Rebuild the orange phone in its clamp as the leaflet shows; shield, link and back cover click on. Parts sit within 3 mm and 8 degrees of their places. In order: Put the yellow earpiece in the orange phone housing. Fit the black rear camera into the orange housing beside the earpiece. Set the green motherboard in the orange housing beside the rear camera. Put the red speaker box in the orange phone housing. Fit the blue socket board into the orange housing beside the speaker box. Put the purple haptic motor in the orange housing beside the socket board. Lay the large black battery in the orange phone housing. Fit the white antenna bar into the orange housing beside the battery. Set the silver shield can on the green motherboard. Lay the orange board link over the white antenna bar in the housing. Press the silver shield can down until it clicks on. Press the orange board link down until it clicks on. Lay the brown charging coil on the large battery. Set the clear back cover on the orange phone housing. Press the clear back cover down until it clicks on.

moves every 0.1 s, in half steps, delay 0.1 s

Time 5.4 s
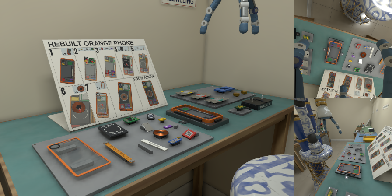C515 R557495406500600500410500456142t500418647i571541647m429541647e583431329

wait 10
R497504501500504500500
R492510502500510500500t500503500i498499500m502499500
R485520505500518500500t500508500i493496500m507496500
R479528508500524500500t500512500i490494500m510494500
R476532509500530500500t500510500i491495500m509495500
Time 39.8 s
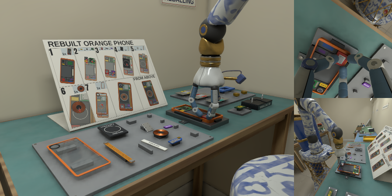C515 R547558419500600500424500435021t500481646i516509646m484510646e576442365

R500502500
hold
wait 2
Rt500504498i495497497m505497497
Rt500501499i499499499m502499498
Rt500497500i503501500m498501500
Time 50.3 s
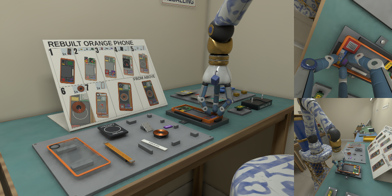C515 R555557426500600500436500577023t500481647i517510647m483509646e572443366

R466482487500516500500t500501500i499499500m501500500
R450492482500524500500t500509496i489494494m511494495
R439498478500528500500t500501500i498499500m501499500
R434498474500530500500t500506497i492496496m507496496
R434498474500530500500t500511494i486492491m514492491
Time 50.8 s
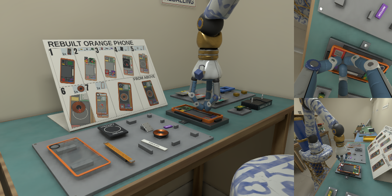C515 R544553422500600500450500587004t500489645i509505644m491505644e568442362

R433500476500530500500t500498501i503502502m497502502
R433502476499532502500
R435500475499532502500
R441502479502528501500
R447508480502524501500
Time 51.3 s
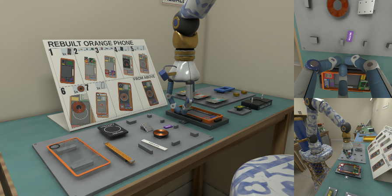C515 R526553415500600499479501598009t500487646i511506646m489506646e560443359

R464516486500516500500
R481522493499508502500
R492520498499504502500
R500514500
hold
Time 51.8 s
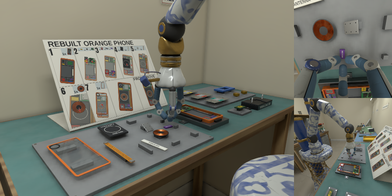C515 R517558411500600499492501600011t500487646i512507647m488507646e554445360

hold
hold
R500504500
R500510500
R500512500
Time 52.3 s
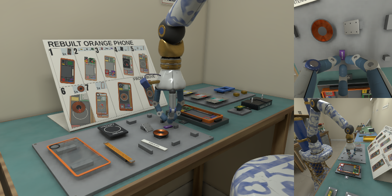C515 R517559411500600499492501600011t500487646i512507647m488507646e554446360

R500512500
R500512500
R500510500
R500506500
hold
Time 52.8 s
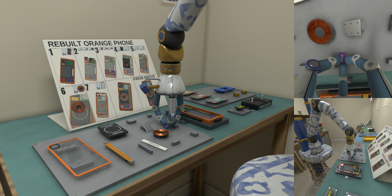C515 R517563411500600499492501600011t500487646i512507647m488507646e553447362

hold
Rt500502500i498499500m502499500
Rt500504500i496498500m504498500
hold
Rt500504500i496497500m504497500
Rt500504500i498498500m504497500
Rt500499500i500500499m504497500
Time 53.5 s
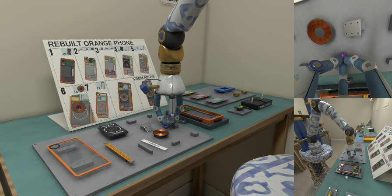C515 R517562411500600499492501600004t500490647i509505647m492505647e553447362

Rt500502499i496498498m502498499
Rt500505497i492495496m506497496
Rt500507497i491495496m506497496
Ri492494495
hold
R500502500
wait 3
R500500500
hold
hold
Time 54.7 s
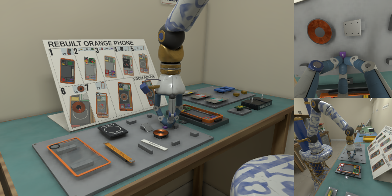C515 R517562411500600499492501600002t500490647i508506647m493504647e553447362

R500498500
R500496500
R500490500
R502482501
R507470504500498500500
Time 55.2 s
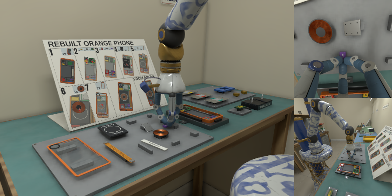C515 R517561411500600499492501600002t500490647i508506647m493504646e553446361

R518462509500496500500
R538468518500494500500
R558480528500490500500
R573490537500488500500
R583496540500488500500
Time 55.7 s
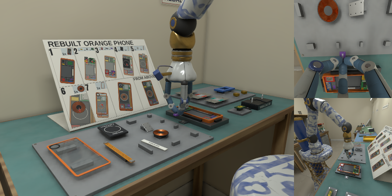C515 R527553417500600500486500599002t500490647i508506647m493504646e559443360

R585500541500486500500
R585500541501486498500
R581502539499488497500
R572504536498488499500
R550508525500492500500
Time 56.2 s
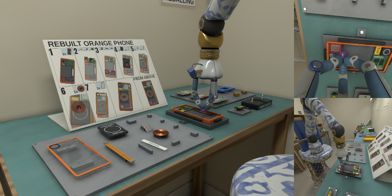C515 R550554428500600499474501596002t500490647i508506647m493504646e568443365

R531512514501496498500
R515514506501498498500
R503510502
R498504499
hold
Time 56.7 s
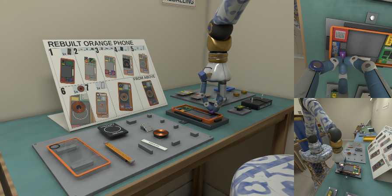C515 R556557431500600499471501596002t500490647i508506647m493504646e570445368

R500500500
hold
R500500500500502500500
R499500497500514500500
R499502495500524500500
R500504496500516500500
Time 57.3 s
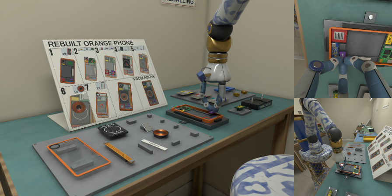C515 R556557431500600499478501597002t500490647i508506647m493504646e570445368

R501506498
R502508501
R502508501
hold
R500502500
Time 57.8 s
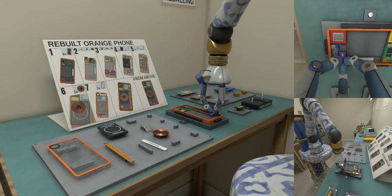C515 R556559430500600499482501598002t500490647i508506647m493504646e569445369

hold
hold
hold
R502500501t500504498i496495497m502499498
R502500504
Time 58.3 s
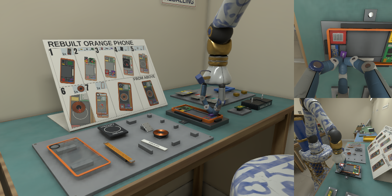C515 R556559430500600499482501598001t500490647i507506647m495503646e569445369

Rt500501498i498497498m500500499
R502500501t500498499i503499499m496503500
Rt500495500i506501500m493504501
Ri506502500
Rm494504502
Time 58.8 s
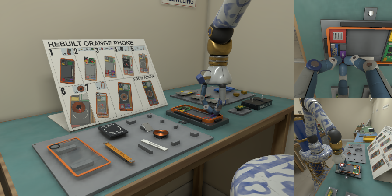C515 R556559431500600499482501598008t500487646i511506646m491505645e570446369

Ri502501500
Rm499501501
hold
hold
R500492500
R498484499t500497500i502501500m498501500
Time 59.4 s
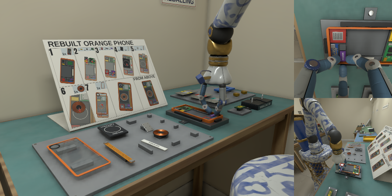C515 R556559431500600499482501598014t500485647i513508646m487508647e570446369

R487478495500492500500t500491500i507504500m493504500
R472474488500482500500t500486500i511507500m488507500
R448480478500464500500t500484500i515509501m485508500
R423492468500446500500t500483500i516509501m484509500
R408498464500436500500t500485500i515508500m485508500
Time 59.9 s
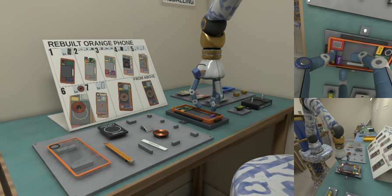C515 R548554427500600500462500592044t500469647i526515647m474515647e569443365

R401498459499430502500t500490500
R397500457499430502500
R397500457500430500500
R397500457500430500500i501501500
R397500457499430502500
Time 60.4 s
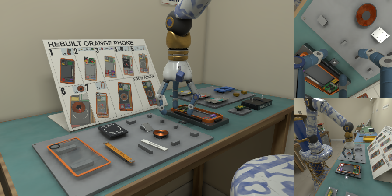C515 R517553414501600500409501542071t500456647i538522647m462521647e560445363

R397500457499428502500
R397500457500428500500
R399500458500430500500
R401500459499432502500
R404500461499434502500
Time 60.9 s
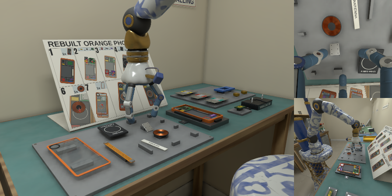C515 R491553403501600500402501481071t500456647i538522647m462522647e552449365

R414502465500440500500
R436506474502456501500
R461510484501472503500
R482510491
R495508497
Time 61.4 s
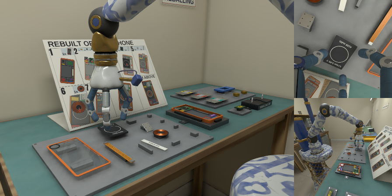C515 R474555396500600500419500442071t500456647i538522647m462522647e542457367

R503504499500500500500
R502502501
hold
hold
R500504500
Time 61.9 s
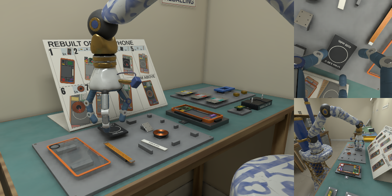C515 R473556396500600500419500441071t500456647i538522647m462522647e541458368

R500508500
R502512501
R502512501
R500510500
R498508499
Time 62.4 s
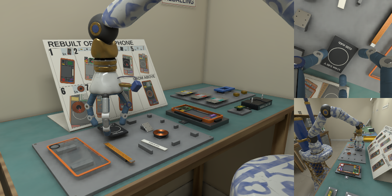C515 R474559396500600500419500442071t500456647i538522647m462522647e540459368

R500506500
R500504500
hold
Rt500503500i498499500m503499500
Rt500505500i496498500m505498500
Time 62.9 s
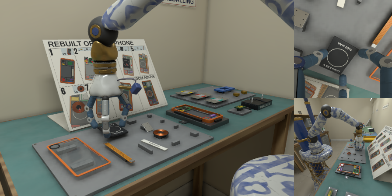C515 R473560396500600500419500442071t500456647i538522647m462522647e540459368

Rt500505500
Rt500505500i496497500m505497500
Rt500502499i498498499m503498499
Rt500505498i493496498m507495498
Rt500506499m507495498
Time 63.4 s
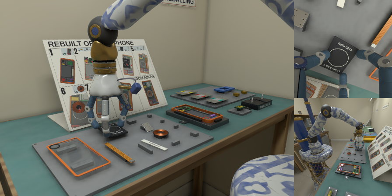C515 R473560396500600500419500442061t500461646i534520646m467520647e540459368

Ri494496499
hold
hold
hold
R502498501
R502496501
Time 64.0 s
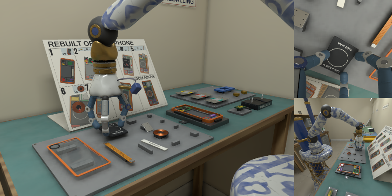C515 R474560396501600500419500442056t500461647i529519646m472519646e540459368

R500490500
R500482500
R510476506
R525472513
R550478525500498500500
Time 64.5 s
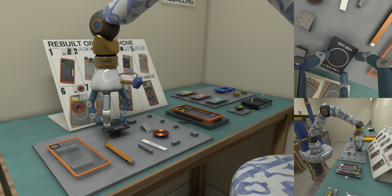C515 R476555397500600500419500442056t500461647i529519646m472519646e543456368

R571488538
R586496547500498500500
R591498550500496500500
R596498550
R594500549498498499500
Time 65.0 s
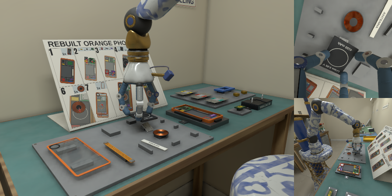C515 R499553410499600500420500439056t500461647i529519646m472519646e557450370

R594500549
R595498552501496498500
R596498550
R594498549500498500500
R588500548500498500500
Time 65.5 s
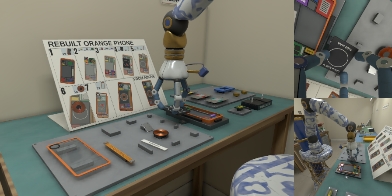C515 R523553423499600500422499438056t500461647i529519646m472519646e568447371

R579502543501498498500
R557508529501498498500
R534512518
R515512509
R503508502
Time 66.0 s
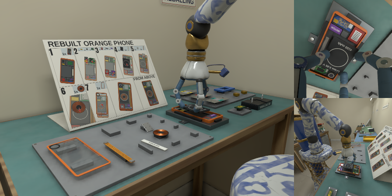C515 R539555432499600500423499436056t500461647i529519646m472519646e576448374

hold
hold
R500500500
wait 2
R500502500
R502506501500498500500
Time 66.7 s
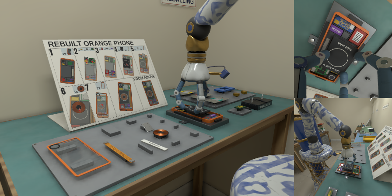C515 R539556432500600500423500436056t500461647i529519646m472519646e576448375

R502506501
R500504500
R498506499
R498506499
hold
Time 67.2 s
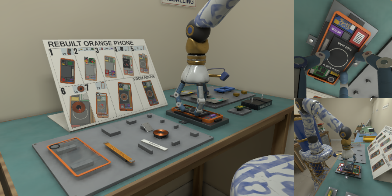C515 R539558432500600500423500436056t500461647i529519646m472519646e576449376

R500500500
hold
R500500500
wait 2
Rt500505498i500497499m501497499
Rt500501499i503499500m497499500
Rt500497500i507502501m492502501
Rt500496500i509502501m491503501
Ri508503501m491503501
Ri507503501m494503500
